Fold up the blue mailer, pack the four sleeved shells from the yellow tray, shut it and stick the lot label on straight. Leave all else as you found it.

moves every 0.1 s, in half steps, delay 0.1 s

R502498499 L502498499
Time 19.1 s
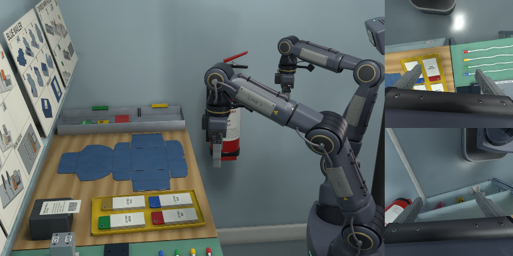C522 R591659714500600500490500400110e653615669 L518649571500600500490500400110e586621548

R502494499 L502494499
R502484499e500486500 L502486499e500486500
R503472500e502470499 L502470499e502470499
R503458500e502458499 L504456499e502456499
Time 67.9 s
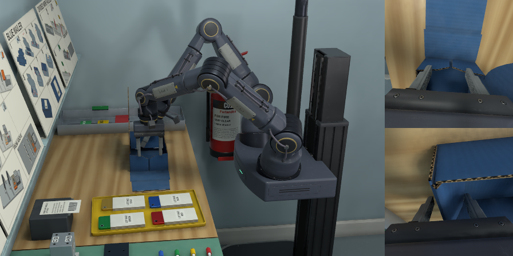C522 R447707730453588494512500401061e517595759 L461696679500600500401500488069e518607635

R496500498499500508500e503494462
hold
hold
hold
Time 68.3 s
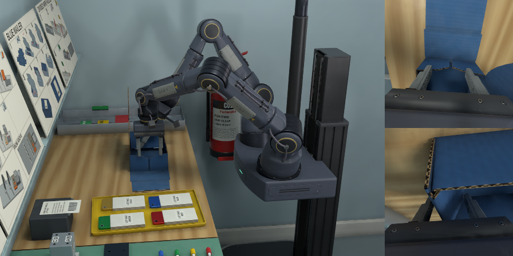C522 R445707730446584493513500401061e518594751 L461696679500600500401501488069e518607635

R501498502500500500460
R501498502500500500460
R501498502500500500460
hold
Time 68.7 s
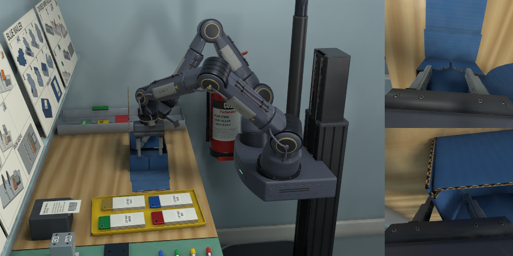C522 R445707730446584493513500401061e518594751 L461696679500600500401500488069e518607635

R500500500500500500460
R500500500500500500473
hold
hold
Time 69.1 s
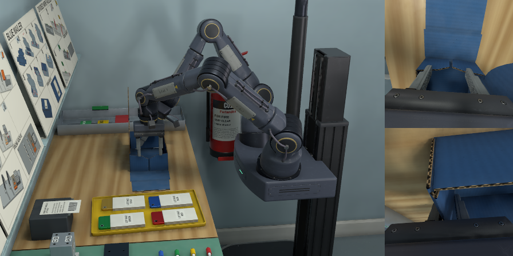C522 R445707730446584493513499401022e518594751 L461696679500600501401500488069e518607635

hold
hold
R502502499
R501506502500500500495
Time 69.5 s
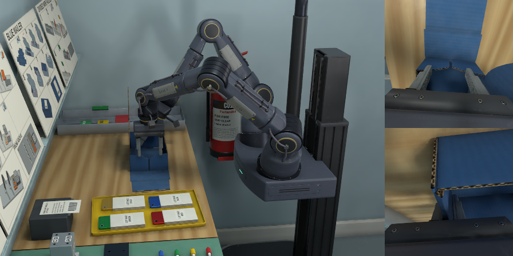C522 R445707731446584493512500401012e518594752 L461696679500600500401500488069e518607635

R501514504
R501522504502500499500e485512497
R501530502502500499497e477516500
R501536502502500499497e475522510
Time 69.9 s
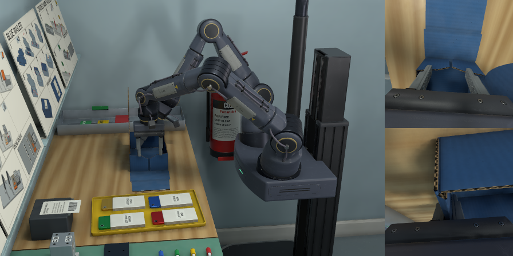C522 R445708731445583493513500401010e517594752 L461696679500600501401500488069e518607635

R501538502e472524519
R503542500e470530526
R500540500e469530535
R500540500e469530539
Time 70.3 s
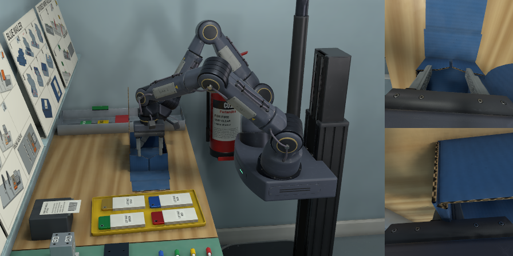C522 R445710731445584493512500401009e516595751 L461696679500600501401500487069e518607635

R500532500e476524541
R500518503e488514530
R501512504e491510527
Re487510533
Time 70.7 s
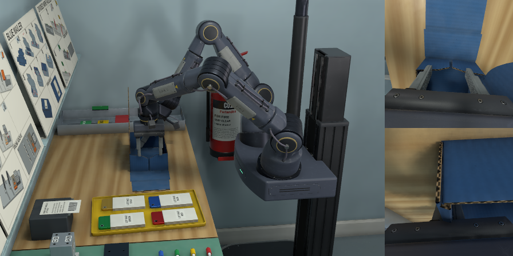C522 R445710731446584493515502401010e516595748 L461696679500600500401500488069e518607635

hold
R499510498
hold
hold
R499504498501500502515
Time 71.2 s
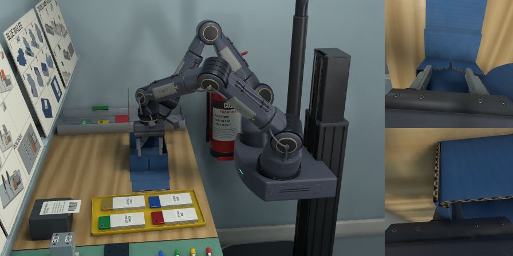C522 R445710731447584493513500401009e517594747 L461696679500600501401501488069e518607635

R500496500e499500516
R500488500e505496516
R499480498
R496482498
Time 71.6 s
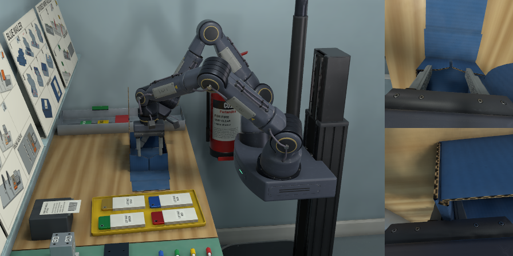C522 R446709731447585493513500401024e518594746 L461696679500600501401501488069e518607635

hold
R490486500
hold
hold
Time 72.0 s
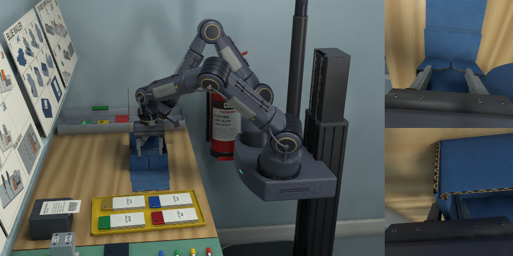C522 R445708731446584493513500401024e518593748 L461696679500600501401500488069e518607635

hold
hold
hold
R500498500500500500482
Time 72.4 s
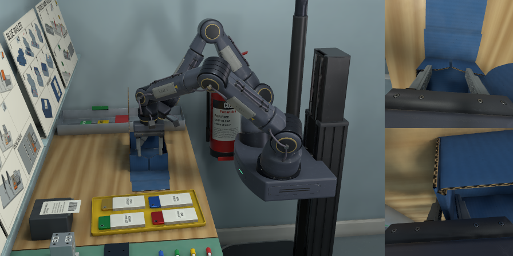C522 R445707731446584493513500401024e518593748 L461696679500600501401500488069e518606635

hold
hold
hold
hold
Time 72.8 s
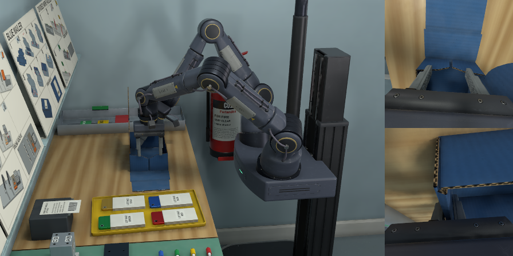C522 R445707731446584493513500401009e518593748 L461696679500600501401500488069e518606635

hold
hold
R503504500500500500497
R503510500
R503518500
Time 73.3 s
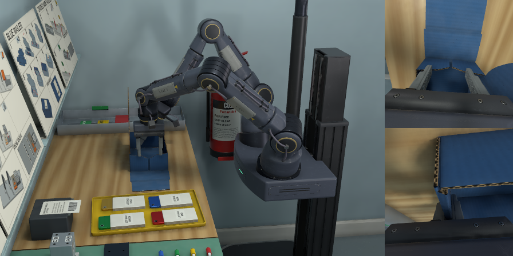C522 R445707731446584494512500401009e518593747 L461696679500600501401500488069e518606635

R501526502e479518522
R501534502499500498504e474522525
R503540500
R503546500
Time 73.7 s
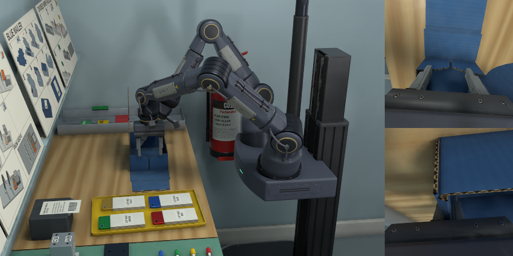C522 R445708731445583493512500401009e517594751 L461696679500600501401500488069e518607635

R503550500
R500548500
R501542502494504499490
R497502500500502500495 L496502501500500500500 B500500500
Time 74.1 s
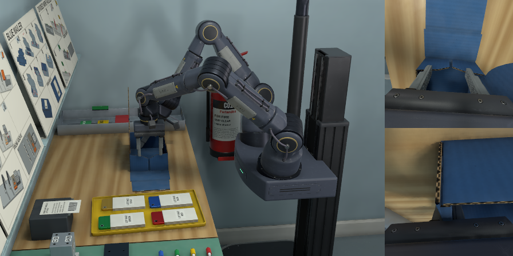C522 R445710731445584493517503402012e515595750 L461696679500600500401500488068e517607635

R497502502
hold
R493502518496512501500 L496502498
hold
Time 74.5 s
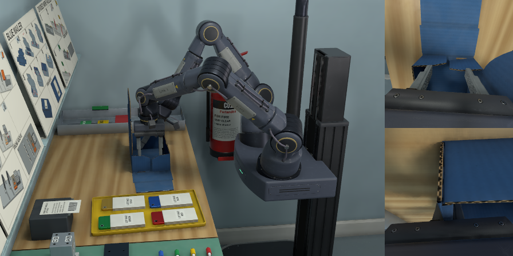C522 R445710729447584491519502402010e516595746 L461696679500600501401500488068e518607635

hold
hold
R493502508502500503497 L504506505502500499493
R493502508502502503497 L502504509
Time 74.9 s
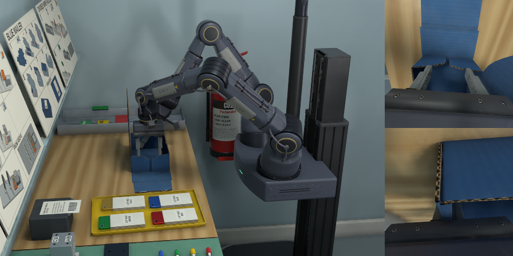C522 R445710729447584492517501401009e517594745 L460696678500600500401500487068e518606635

R492500509 L502490509
R492498509501504504500 L504476502499500498500
R492498509501502504497 L514474472
R490498513 L522482440500498500500
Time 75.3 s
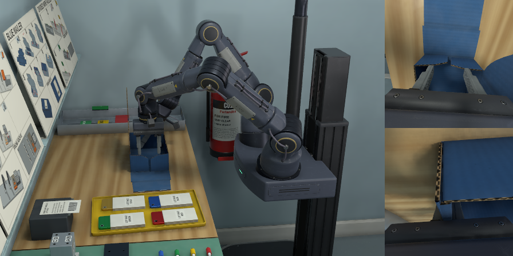C522 R445710730447584493515501401009e517594746 L460694679500600501401500487061e518606636

R489498516501498504500 L527498414
R489498519 L520510406
R491498517501500504500 L509528407499502498500
R491498515 L498542410499506498500
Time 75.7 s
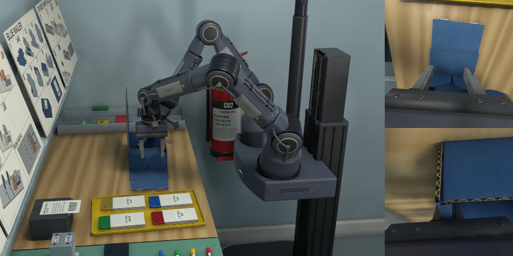C522 R445710733447584493514501401009e517594747 L464693664500600501401500486061e525602626

R490504510 L492552418499508498500
R491508507 L489554420498508501500
R492510506 L489548430498506501500
L490542445500506500500
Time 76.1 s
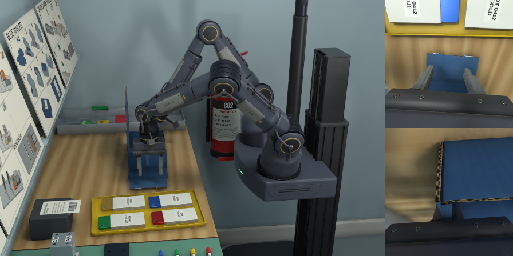C522 R445710734447584493513500401010e516594748 L463704644501600500400501492061e524607617

L493534468
L497530487
L500528500
L501526504
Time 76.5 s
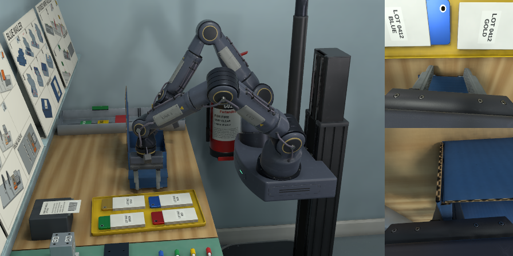C522 R445710734447584494514501401010e516595748 L461710638501600501400501494061e523610615

L501516504
L501506504
hold
hold
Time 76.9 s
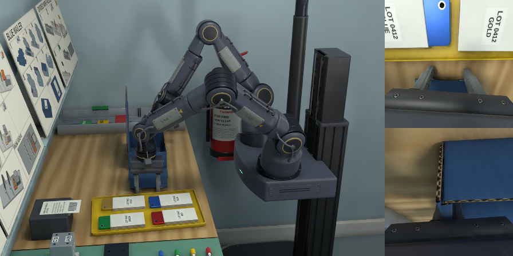C522 R445710734447584493514501401010e516595749 L461714638500600500400500494061e521611615

L490500503500504500500
L478496504500506500500
L471498505499506498500
L474500505499506498500
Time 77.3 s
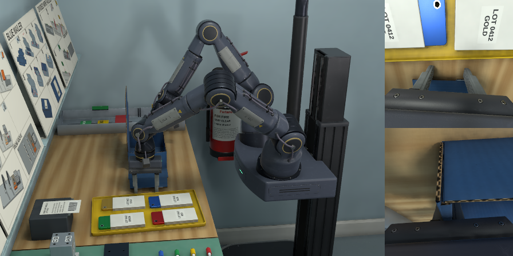C522 R445710734447584493514501401010e516595748 L459714638500600500400500496061e520612615

L484502512
L493502521501502502500
L498498520500502510500
R491510505501498504500 L499494518500500520500
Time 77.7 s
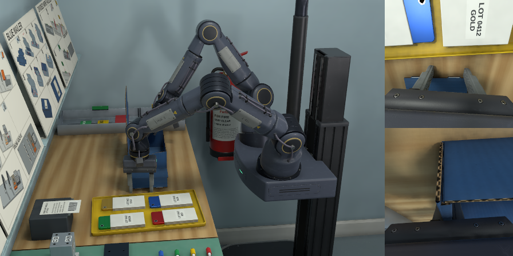C522 R445710734447584493514501401010e516595749 L456714639500600499400500498061e518614616

L502494519501492517500
L502496522503484508500
L502490519511484501500
L499482518518490501500
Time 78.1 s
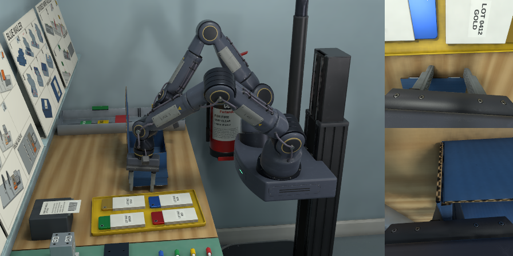C522 R444710734446584495515504401010e516595748 L456713640491600498401491491061e521610618

L498478517522494503500
L501478514522492503500
L501472517522490503500
L500468520521490501500
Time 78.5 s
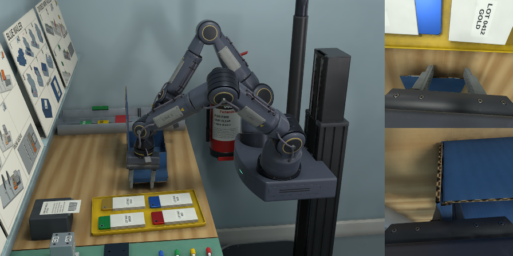C522 R444710734446584493514501401010e516595750 L456709641490599509402492484061e524610613

L500468523520492500500
L500468523523490500500
L501472530527484499500
L502480539530478497500
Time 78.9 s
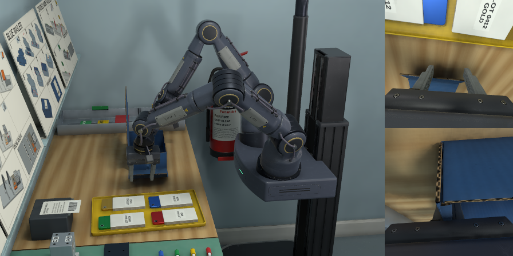C522 R444710734446584494514501401009e516595750 L456703644489597523403494478061e527609608

L503502543525470493500
L506524541517466489500
L507542532510464487500
L507544522505462486500
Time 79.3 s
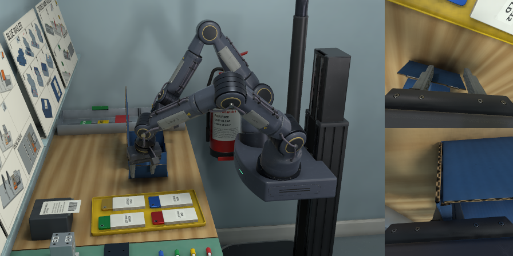C522 R444710734446584494514501401009e516595750 L456704652487592537410505457061e527611606

L509522521498464484500
R493510501500498503497 L508502527492466486500
L502482516492478493500
R494510502500498503497 L501486507
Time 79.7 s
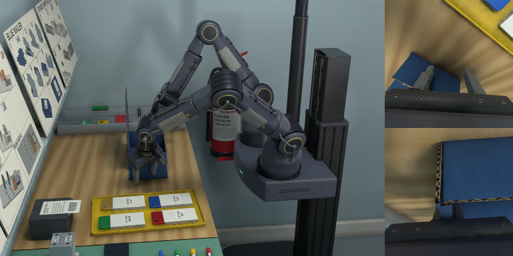C522 R444710734446584494513501401009e516595750 L458706654489593534422513439061e525609611

R494510502501498504497
R494510502501498504497 L500498503498498501500
L500498503
hold
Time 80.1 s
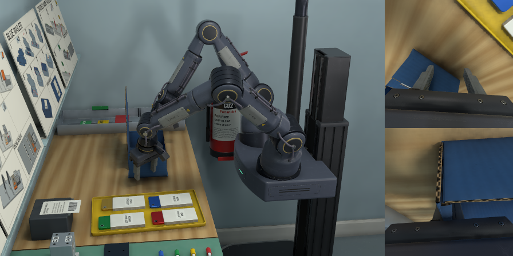C522 R444710734446584494514502401010e516595749 L458705655489594532425513435061e526608612

hold
R494510505500500503500
hold
hold
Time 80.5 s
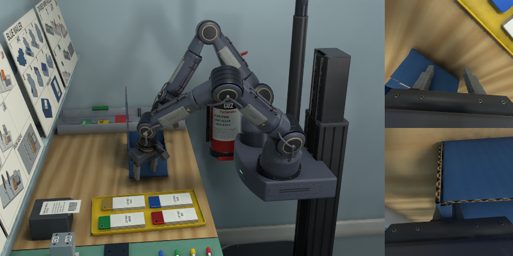C522 R444710734446584493514501401010e516595750 L458705655489594532425513435061e526607613

L502478516494488495500
L505458532487474490500
L507450548483466488500
L506458554485466487500
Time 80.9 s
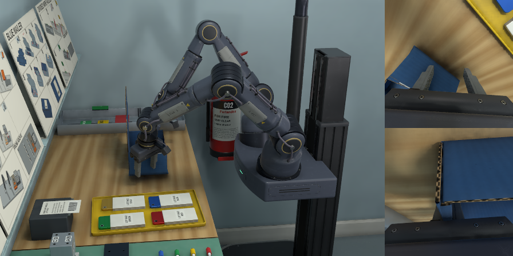C522 R444710734446584493514501401010e516595750 L458701657490596527431513429061e526604617

L505468559486466488500
L506476564487464490500
L508486562487464490500
L508492559489464489500
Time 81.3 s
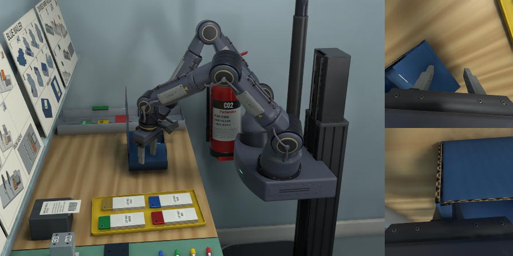C522 R444710734446584493514501401009e516595750 L459694670493599514455509411061e526599634

R494510505500500503497 L509496554490464490500
R494510505500500503497 L508498549489462493500
R494510505501498504497 L506504546491462495500
R494510505501498504497 L502510539494462495500
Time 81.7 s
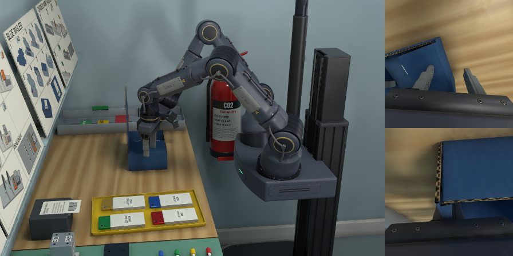C522 R444710734446584493514501401009e516595750 L461693679496600507477506403061e524599643

L498516527496466495500
L494518512498470497500
R494510505500502503500 L492520503496472498500
L493522501496476501500
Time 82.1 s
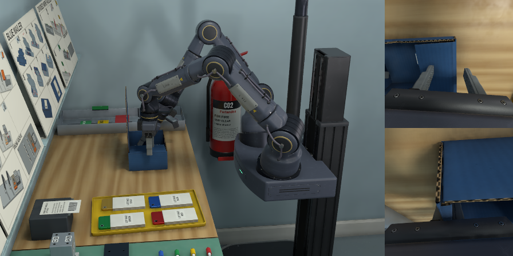C522 R444710734446584493516502401010e516595749 L460696685499600502501502400061e522601651

L490530497495488514500
R494510505500500503497 L485540491496500531500
R494510505500500503497 L480536490495504539500
R494510505501500504497 L477532493495502542500
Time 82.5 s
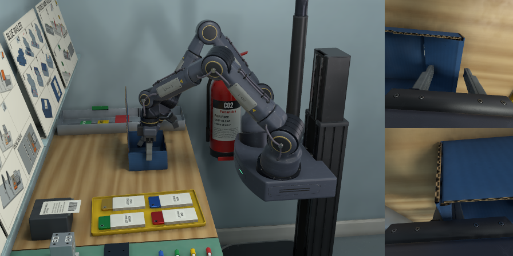C522 R444710734446584493514501401009e516595750 L458702685490599499511501401061e522601654

R494510505502500503497 L472522494496500541500
R494510505502500503497 L471516495496500541500
R494510505500500503500 L468510495495500542500
L471506495494500538500
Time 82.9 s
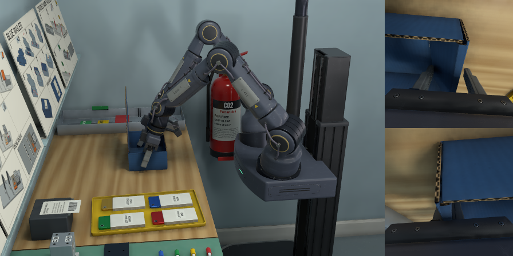C522 R444710734446584493514501401009e516595750 L452707683458591497510501401061e528598666

R494510505501500504497 L482500496496500524500
R494510505502498503497
L499498498500500503500
hold
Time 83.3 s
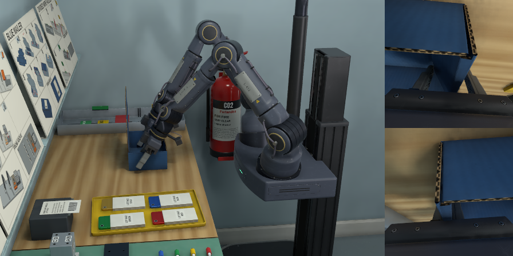C522 R444710734446584493514501401009e516595750 L449707682446584495510500400062e531599674

L500500500
L500500500500500500460
L500500500500500500460
L500500500500500500460
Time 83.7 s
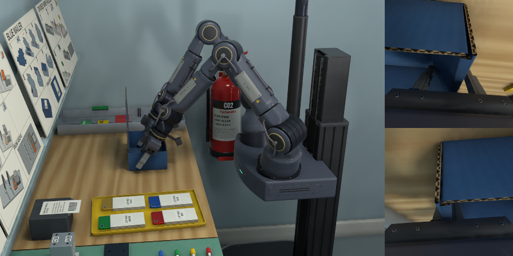C522 R444710734446584493514501401009e516595750 L449707682446584496509501400061e531599674

hold
hold
L502500499499500498460
L502498499499500498467
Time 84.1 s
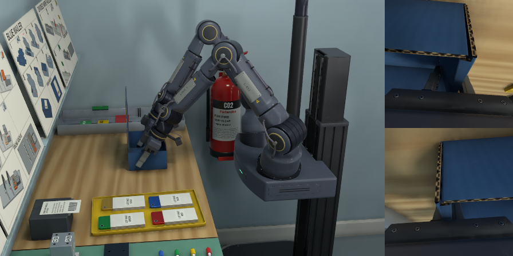C522 R444710734446584493514500401009e516595750 L448707683446584496509501400027e530599674

hold
L500500497498500501500
hold
L501502502
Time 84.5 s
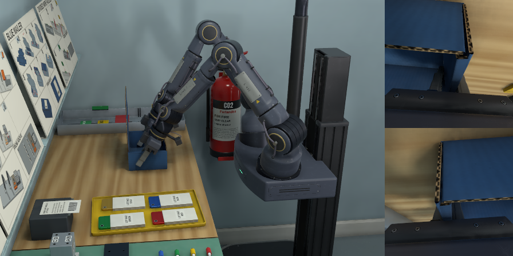C522 R444710734446584493514501401009e516595750 L448707682446584496510501401019e530599673

L502506499
L502512499
L501520502
L502528503
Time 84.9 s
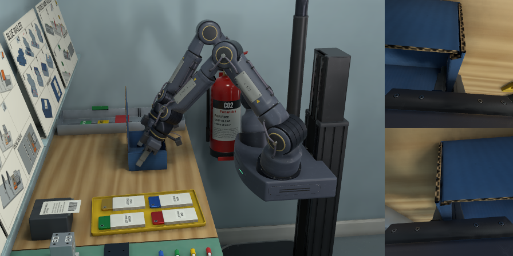C522 R444710734446584494514501401009e516595749 L448707681446584494511500401009e531599674

R494514502 L502536503
R494516502 L502544503
R494518502 L502546503
R494522502497502502500 L502544503
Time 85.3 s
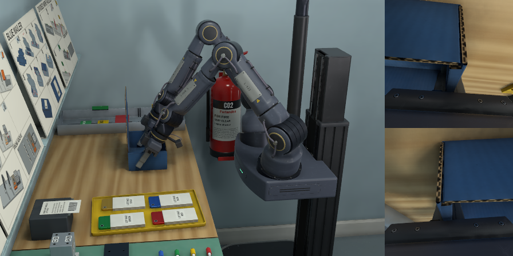C522 R444710734446584494517504402011e516595749 L448709681445583493511499401010e530600677

hold
hold
R495516509 L501526507
R493510508 L499516506
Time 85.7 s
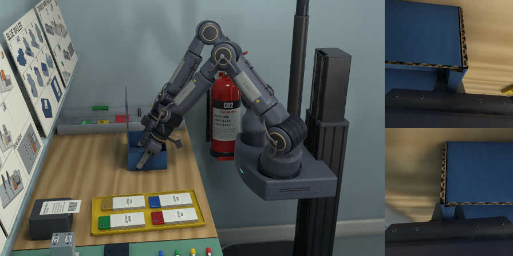C522 R444710734446584494519505402011e516595749 L449710681446584494511500401009e529601676

L501514504
hold
R493510501500500503500
R493510501500500503496
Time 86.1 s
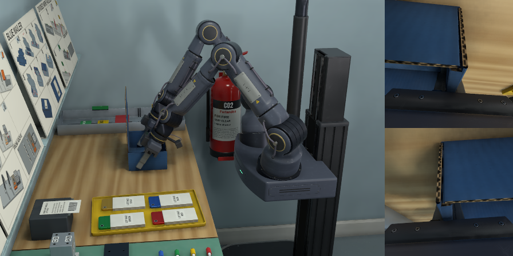C522 R444710734446584493514501401010e516595750 L449710681446584494511500401009e530601675

hold
R493508501500500503540 L501512502500502500540
R491504502500504503540 L500506503500502500540
R490496503500508503540e496502498 L500498503501502502540
R488492504501508504540 L500496503501502502540
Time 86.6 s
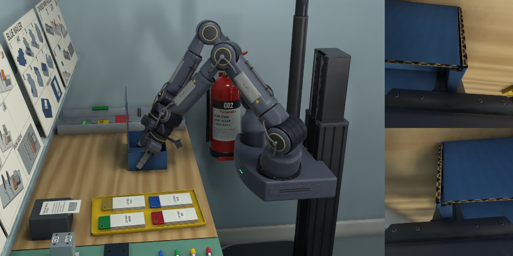C522 R444710734446584493514501401009e516595749 L449710681446584494511500401014e530601675

R488492501501504504540 L500494500500502503540
R493494498500500500534e503498452 L501486502498502501540
R499482498500500497500e521494387 L503476500500500500528
R502466496502500496500e532496381 L502472499
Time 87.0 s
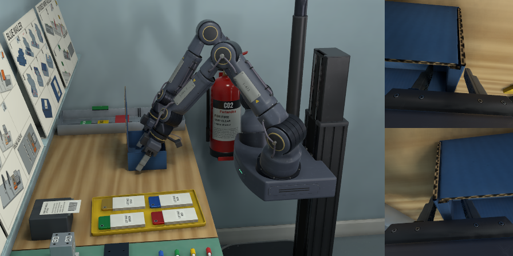C522 R444710735446584495510501401051e517594743 L449708681446584495509500400070e530599675

R504462499502502496500e531498420 L502474499
R507470502501502494500e523500444 L501474502e504488479
R508474501501500494500e518502455 L501476502
R510470500501500492500e522504450 L502468496
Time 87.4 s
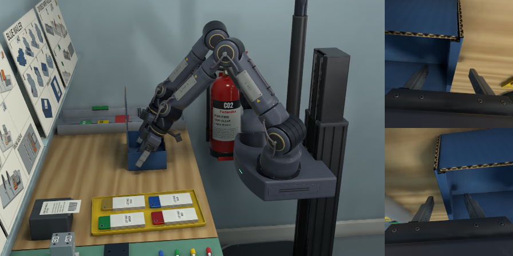C522 R444703735450586496510501401061e523593724 L449703681446584495510500400084e532596671

R517446502502498486500e535506437 L507446492
R523426507502496480500 L512430480501500494500
R529430521504484482500 L530452451502498486500
R525450536505472486500 L545490422504498479500
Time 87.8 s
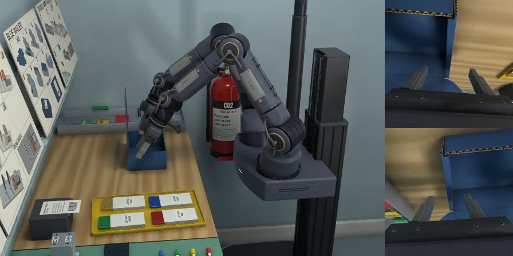C522 R447693736458591496512501401061e530594713 L450693680447585495510500400084e536591663

R521466547504462489500 L553514405503498475500
R518474546503460490500 L555516404503498475500
R518478549504460492500 L556516403503496475500
R518478549502460493500 L556516406503496475500
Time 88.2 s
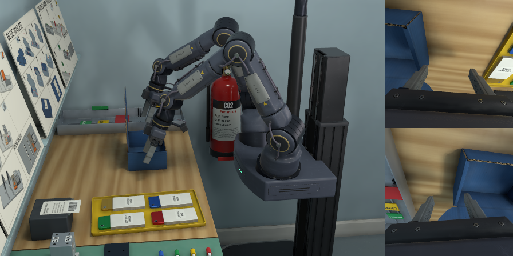C522 R451685744468594490535502406061e532589722 L459693662461592496511501401084e539588644

R514478545501460494500 L558516405504496472500
R508480539498460497500 L556516406504498472500
R497482532494460499500 L554514407503498475500
R488486527490462503500 L553514411503496478500
